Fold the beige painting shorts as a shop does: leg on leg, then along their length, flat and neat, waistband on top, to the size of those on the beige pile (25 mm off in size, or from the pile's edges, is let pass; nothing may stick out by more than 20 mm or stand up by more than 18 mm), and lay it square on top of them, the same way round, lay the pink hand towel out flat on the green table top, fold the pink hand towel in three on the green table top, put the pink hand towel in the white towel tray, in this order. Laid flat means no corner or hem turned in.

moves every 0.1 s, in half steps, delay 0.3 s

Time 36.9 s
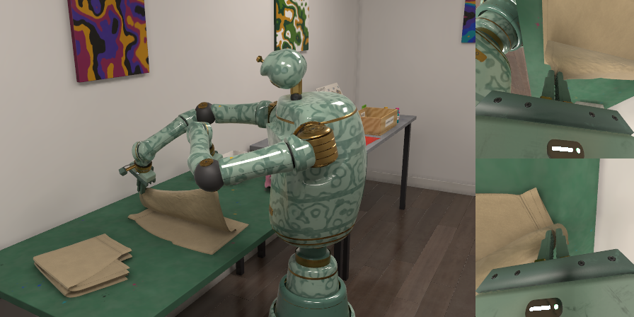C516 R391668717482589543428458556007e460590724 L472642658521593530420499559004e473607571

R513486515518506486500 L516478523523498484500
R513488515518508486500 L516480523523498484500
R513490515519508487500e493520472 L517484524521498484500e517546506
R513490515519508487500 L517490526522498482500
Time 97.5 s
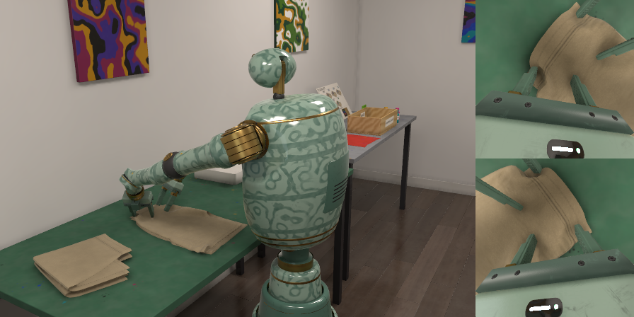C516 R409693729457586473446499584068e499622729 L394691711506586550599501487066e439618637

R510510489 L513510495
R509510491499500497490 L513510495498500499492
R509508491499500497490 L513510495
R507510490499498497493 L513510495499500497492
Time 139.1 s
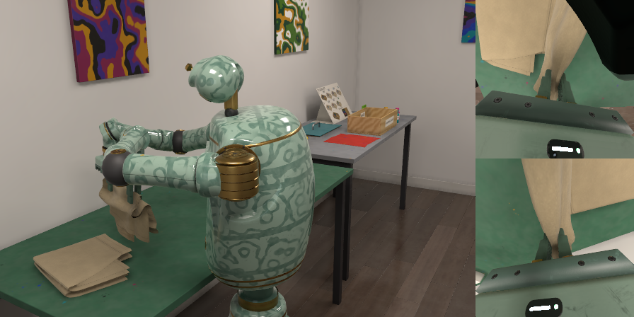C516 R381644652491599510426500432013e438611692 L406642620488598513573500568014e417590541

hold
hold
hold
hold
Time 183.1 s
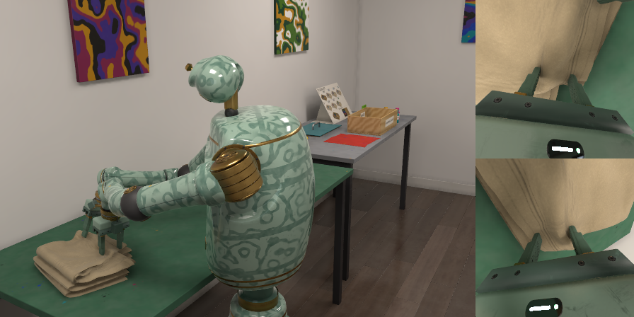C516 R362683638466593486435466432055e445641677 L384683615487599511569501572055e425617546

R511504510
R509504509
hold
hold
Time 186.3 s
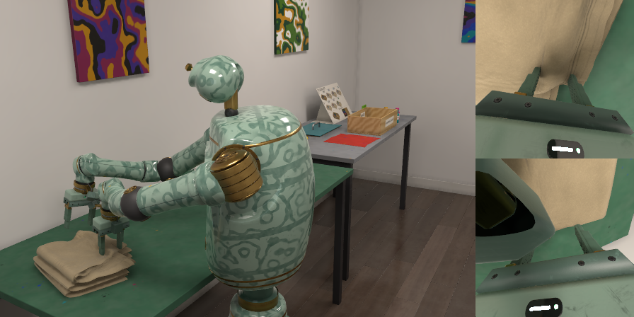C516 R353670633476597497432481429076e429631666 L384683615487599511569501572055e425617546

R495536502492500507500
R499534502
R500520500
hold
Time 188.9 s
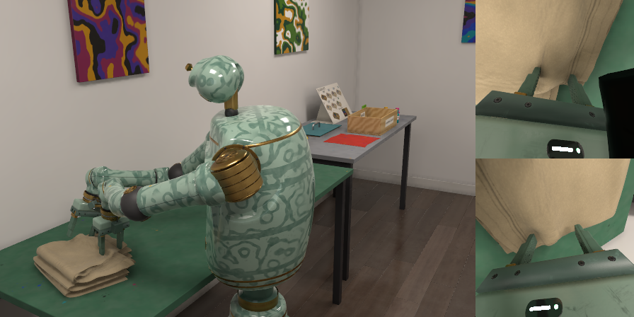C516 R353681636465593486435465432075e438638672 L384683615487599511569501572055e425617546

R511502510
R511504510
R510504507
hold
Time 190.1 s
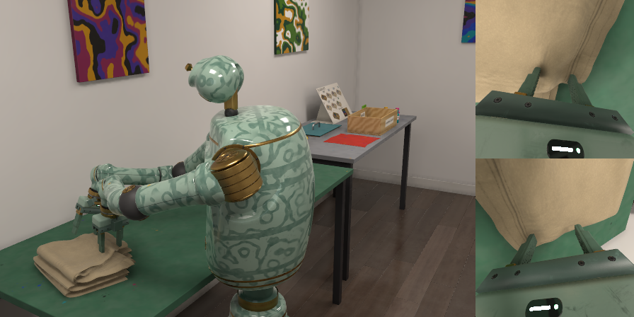C516 R356679638465593486435465432076e440638675 L384680616487599511569501572055e425616546

R494474488507500495500 L499464484
R493474483508500493508 L498462472500500500508
R492474476509500491500 L497464461
R491478472509500491503 L494468453501500498507
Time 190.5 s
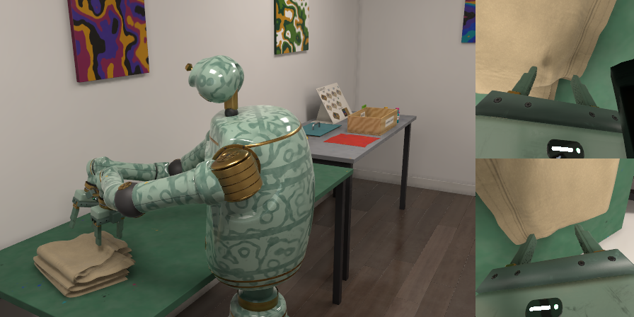C516 R355673637467594489434469432081e437635674 L384673614487599511569501573067e422613543

R490482471507500490500 L494472448
R491486472506500492500 L495478446500500500504
R492492474507500495500 L496486449
R493496477507500495503 L497490456500500500504
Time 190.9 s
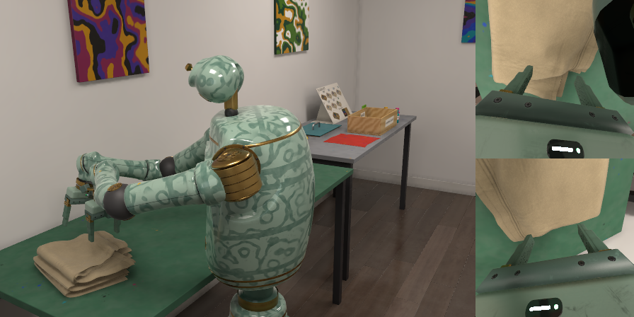C516 R352668632473596495432478430087e430631669 L382665605487598512569500573082e418610533

R494496480504500495500 L496492462
R495496482 L496496467499500497500
R498498490501500498500 L498498481
hold
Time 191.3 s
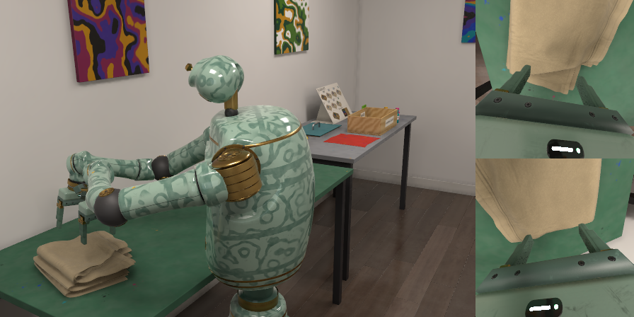C516 R350666626478598500431485429090e424628662 L381662595487598512569500572090e416609521

hold
hold
R494500488499500502492 L490500493500500500491
R486500473499500502479 L476500486499500502478
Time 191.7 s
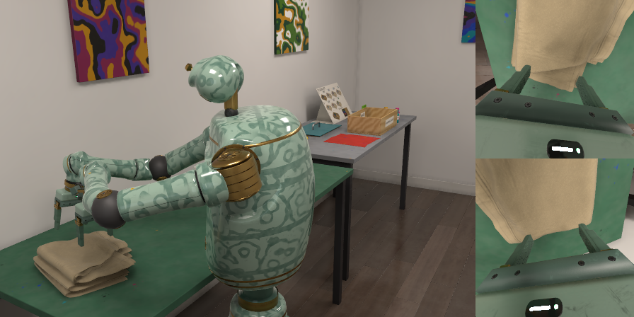C516 R350666624480598500431486429090e422627659 L381661591488599512569500572090e416609518

R482500465498500504500 L466502484
R479502461496500503481 L460504481500500500481
R478506458496500505500 L457510479
R476510453496500505477 L453514478500500500478
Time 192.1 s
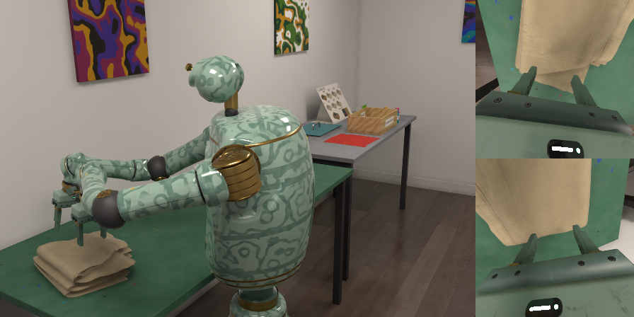C516 R348666620479598500431485429069e421626656 L377662590487599511569500572068e415609517

R474514452496500505500 L452518479499500502500
R474518457495498506481 L454522480499500502480
R479520465494498508500 L463528485
R483524474495500506500 L471530491
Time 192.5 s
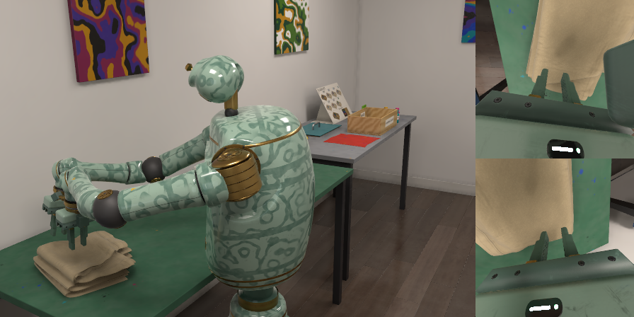C516 R342668611476597497432481430027e418625648 L367664585488599511569500572027e416610519

R488530483 L480534495
R492532489 L487536498
R496534494 L490536497
R499532497 L494536499
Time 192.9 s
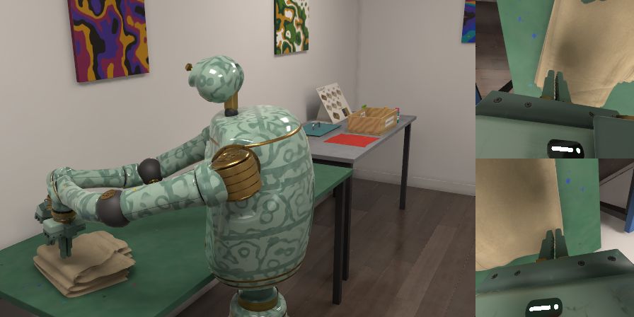C516 R338674604473596493433476430005e417624641 L359671582488599511569500572004e417611524

R498528499 L498532499
R498524499 L500524500
R500514500499500502497 L501514498
R502504501
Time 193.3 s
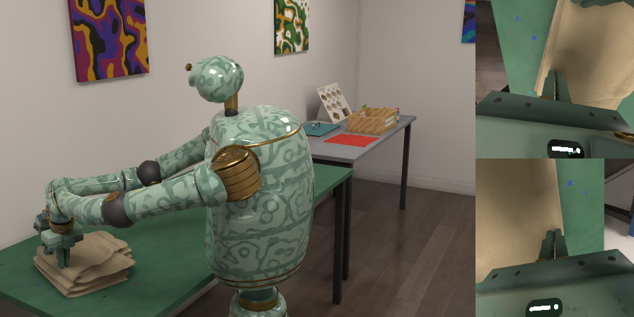C516 R337681603473596493433476430005e417625637 L357680582488599511569501572004e418614529

L500500500
R500500500502500501507
hold
R502500501500500500500
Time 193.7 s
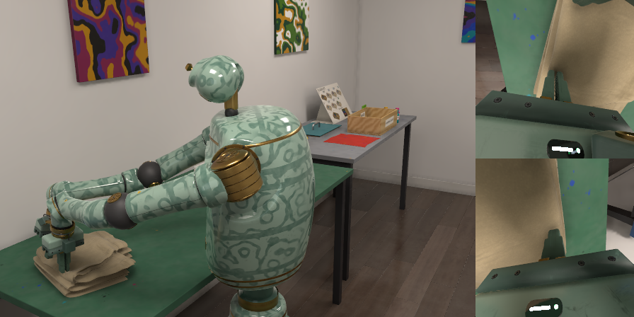C516 R337684602472596492433475430000e418625636 L357682582487599511569501573004e419615530

R502500501
hold
hold
hold
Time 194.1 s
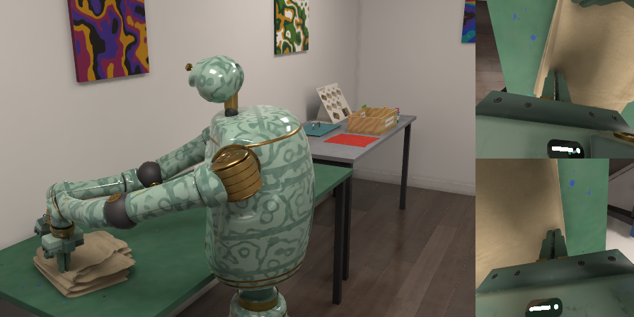C516 R337684603472596493433475430004e418625636 L356682582487599511569501573004e419615530

hold
L500500500
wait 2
R500502500 L500502500
R500506500 L500506500
R500508500 L502508501
R502508501 L500508500
R502508501 L500508500
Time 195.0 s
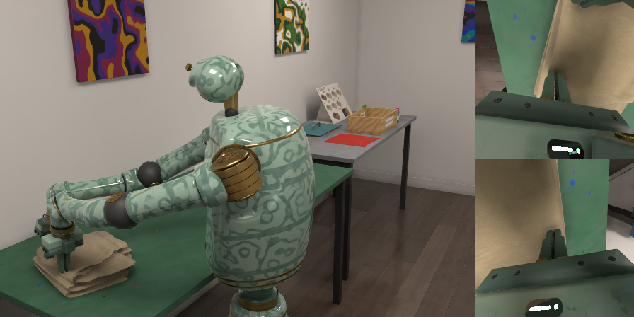C516 R336684602472596493433475430004e418625636 L356683581487599511569501573004e419615531

R499510502 L500508500
R500510500
R502510501 L501510498
R501512503
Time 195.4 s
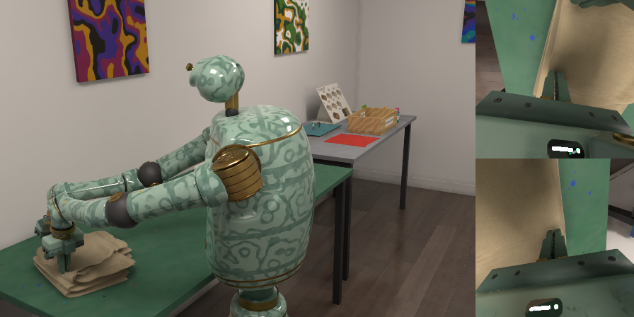C516 R337685602471596493433475430004e418625636 L356683582487599511569501573004e420615532

hold
R500512500 L498510499
hold
hold
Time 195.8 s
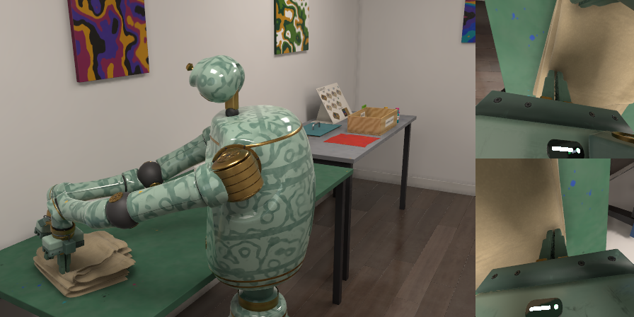C516 R337685602471595493433474430003e418625636 L357683582487599511569501573004e420616531

hold
R501500503 L500498500
R501490503 L501486498
R501480503 L501476498
R504470502 L504466502
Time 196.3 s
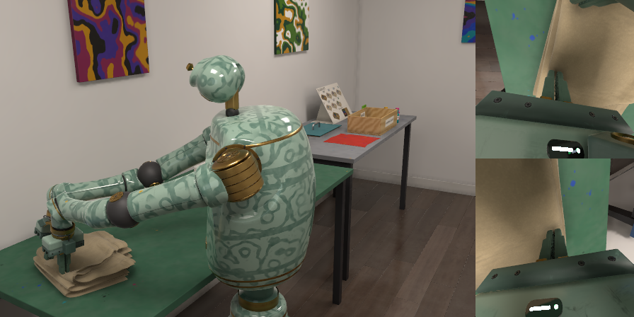C516 R337685602471595493433475430004e418625635 L356683582487599511569501573004e420615532

R505466503499500497500 L505464503
R505468504499500497512 L508468502500500500512
R508470511 L513470504
R518472518500502500528 L522472510500500500515
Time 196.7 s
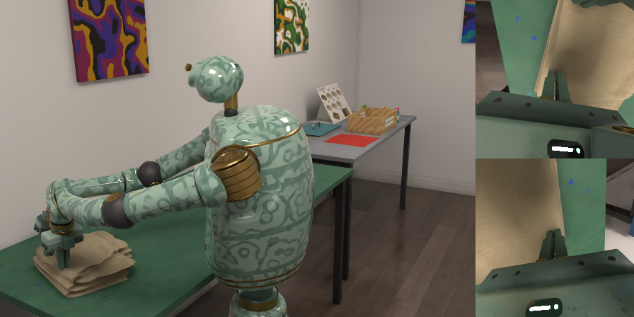C516 R337681603472596493433475430004e418625638 L357678582487599511569501573004e418614529

R530474530 L537474520
R539478543500500500540 L551476529500500500517
R546482548500498500517 L561480536
R550486553500500500515 L564486537499500502511
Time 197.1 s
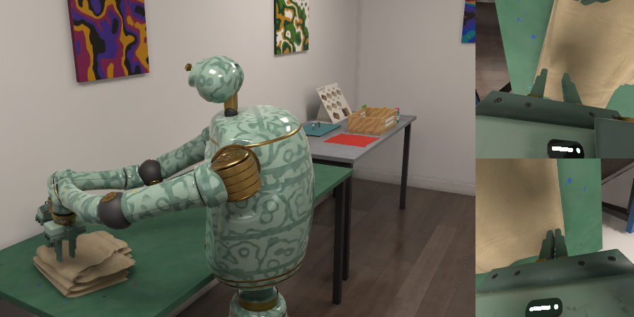C516 R339674605472596493432475431004e418625642 L359671583487598511569501572032e417613525

R546494551497500501500 L561494536496500505500
R544500548496500503510 L555498533490502506509e499492515
R540502546496500503500 L551500533489502510500
R537502542496500503507 L547500531490500511507
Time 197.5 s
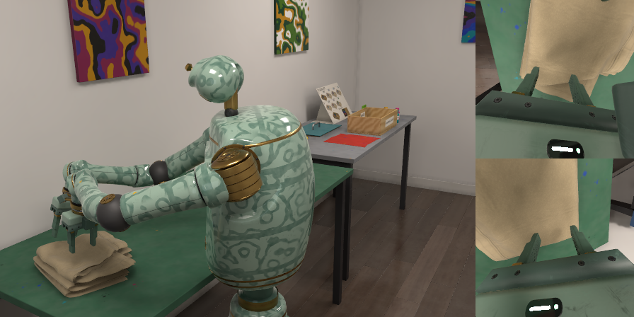C516 R348670615472596493433475430059e424631656 L372667590486598511569502573060e417613521

R535502539496500503500 L544502528490500511500
R534504536496500503506 L541502526491500509506
R529506532496500503500 L537502524492500507500
R525506527496500503504 L533502523492500507505
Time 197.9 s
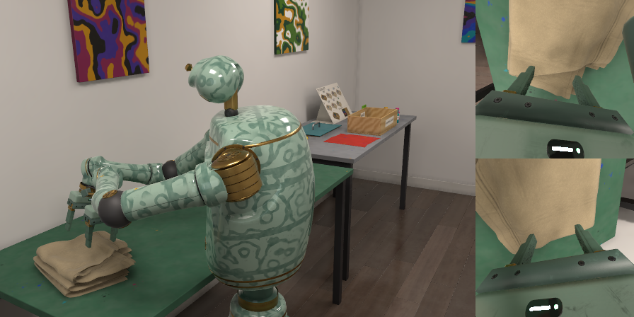C516 R357670626469595490434471431076e433634669 L383667598479598504569512572076e417612526

R522506524 L528504520493500505500
R518506522497500501504 L524504516496500505503
R517506519 L522504515496500505500
R515504516499500502500 L518502513496500505500
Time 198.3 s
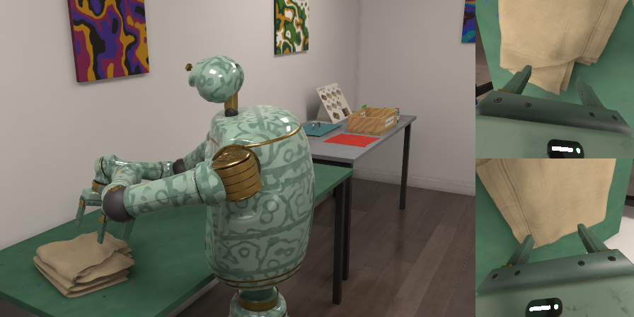C516 R364671633466593488434467432086e441635678 L392668603472596497567522571087e418611532

R509502509 L512500508
L504500502
hold
hold
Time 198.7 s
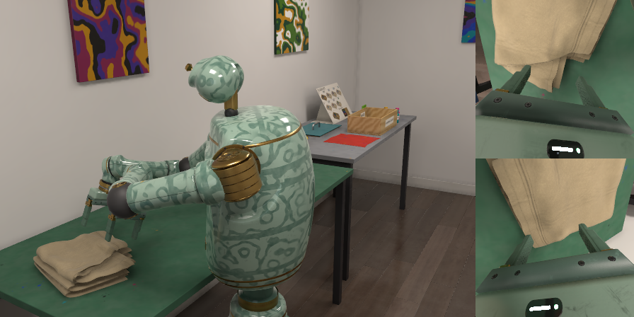C516 R367672637465593486435466432090e446635683 L397669606469595494566527570090e419611537

R494496495500500500495 L495498493501500498495
R485494490500500500488 L489496486504500497489
R480494486 L484496481504500495500
R479494483501498498492 L482498478505500494491
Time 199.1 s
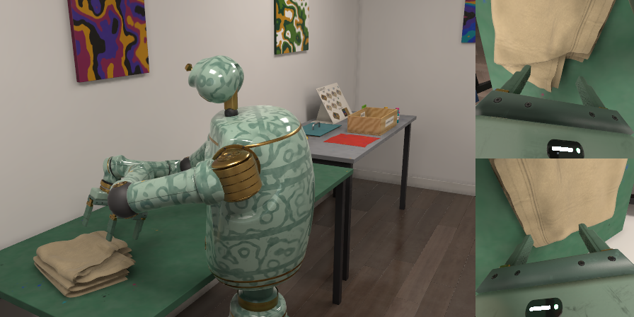C516 R368672638465593486435466432090e446635683 L397669607468595493566527570090e420611538

R476494484 L480498477505500494500
R472494480500500500489 L476496475508500493489
R467494477 L474496472508500493500
R464494474500500500486 L471498468509500491487
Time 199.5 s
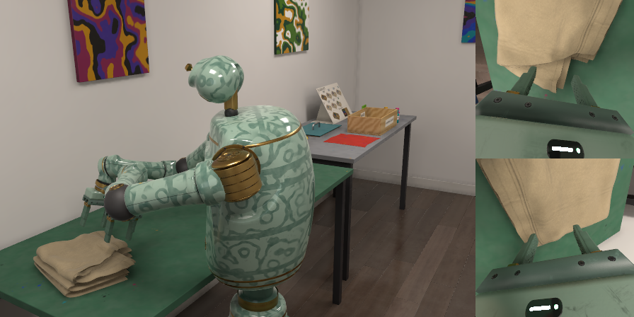C516 R364671635466593486435466432070e442635680 L393668603472596496567522571070e418611533

R458496471 L466498464510500489500
R455496469503500499486 L464498460510500489485
R454496467 L464500460511500490500
R453498464502500501490 L462500459511500490490
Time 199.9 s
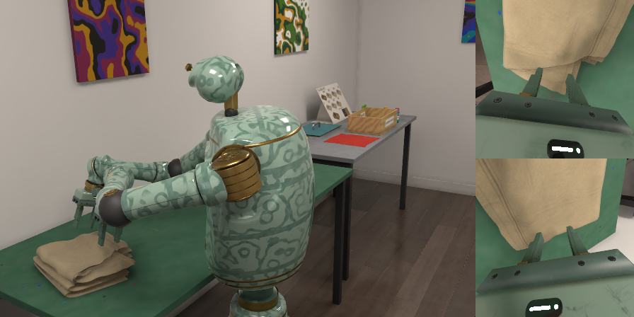C516 R356670630467593486435467432045e435634673 L387668597478597502568514572046e417612525

R447502463500500500500 L457502455506500492500
R443504462500500500491 L452506453502500496491
R446510461 L454512453
R450514465501500503495 L458518458499500502496
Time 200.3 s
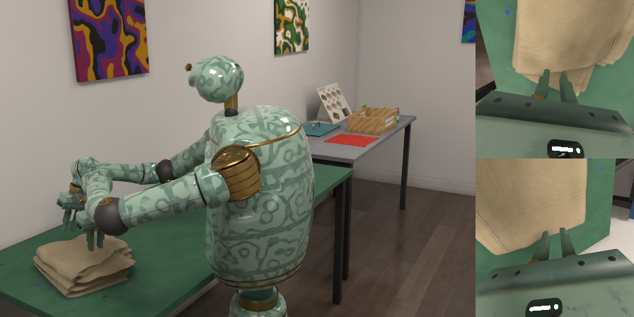C516 R345670623468594488434468431021e426631662 L379668588486598511569502572021e417613516

R460516472 L465520466
R472518480 L475520474
R482522487 L485522484
R487524494 L495524493
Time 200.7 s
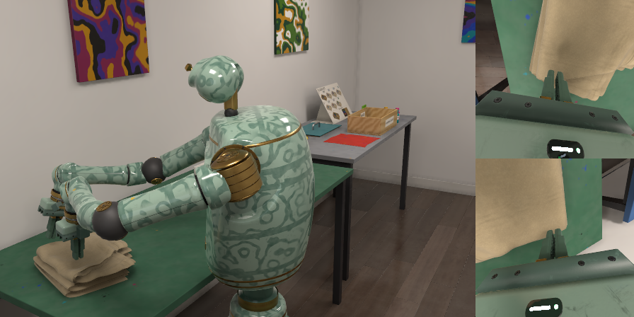C516 R333673614468594488434469431004e418625647 L368670578487599511569501572005e417614512

R495526497 L497526496
R497526496 L497528496500500500500
R498526499 L499528497
R500522500 L501524498
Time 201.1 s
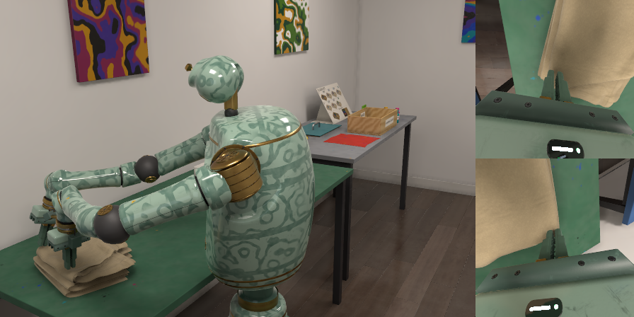C516 R328678611468594488435468431004e415621639 L364676574487599511569501572005e418617512

R500512500 L501514498
L502504501500500500497
hold
L500502500500500500506
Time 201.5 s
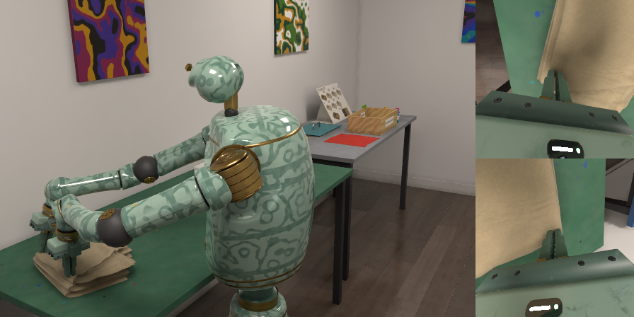C516 R328683611467594488435468431004e415620636 L363682573487599511569501572005e419619513

hold
hold
hold
R502502501 L501504498
R502506501 L501506498
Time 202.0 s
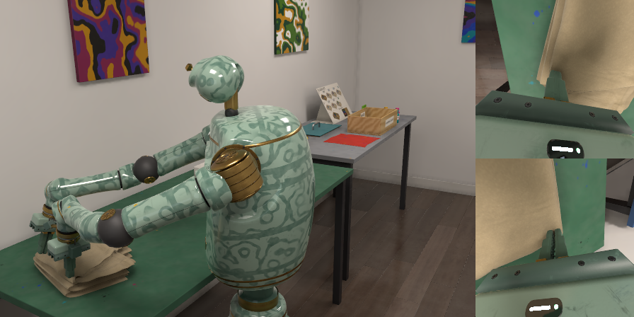C516 R328683611467594488435468431004e415620635 L364682574487598512569501572000e419620514

R500508500 L500508500
R500508500
R502510501 L501508498
R502510501 L501510498
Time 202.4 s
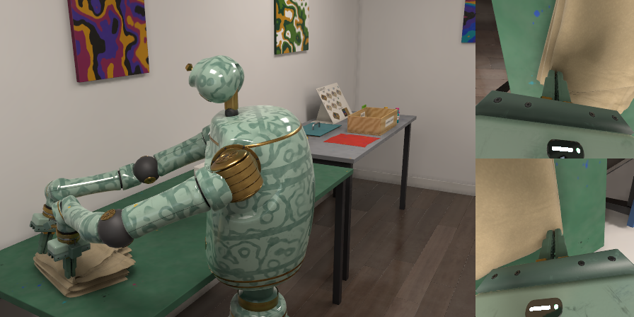C516 R328684611467594488435468431004e415620635 L364682574487598512569501572004e419620513

hold
R500512500 L501510498
hold
hold
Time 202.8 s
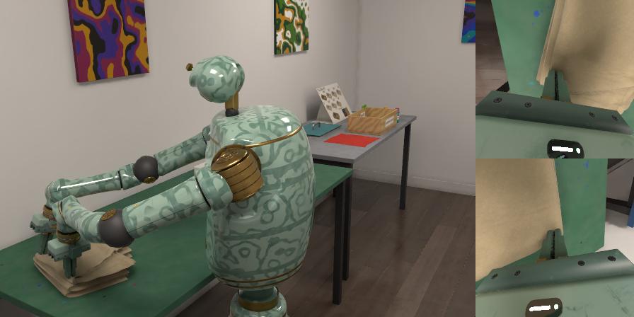C516 R328684611467593488435468431004e415620635 L364683574487598512569501572004e419620514

hold
hold
R502502501 L501500498
R504492502 L502490496
R503484499501502498500 L502480496
